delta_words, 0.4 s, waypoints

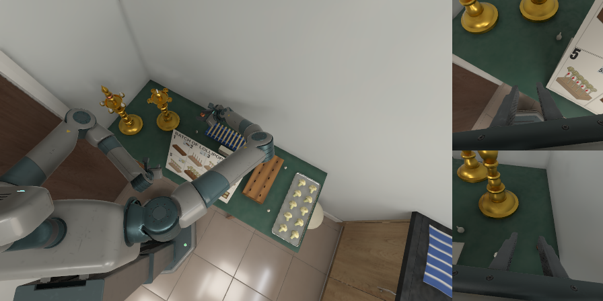R -55 1129 632, -58 71 39, 56 0 83, 45. L -300 1141 302, -7 87 49, 99 0 14, 39. Base. Camera 1227, 8 94 34, 100 -9 0

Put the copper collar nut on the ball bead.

R right 5 down 13 away 53 tipaway 4 cw 24 tipleft 3 L right 0 B500500500
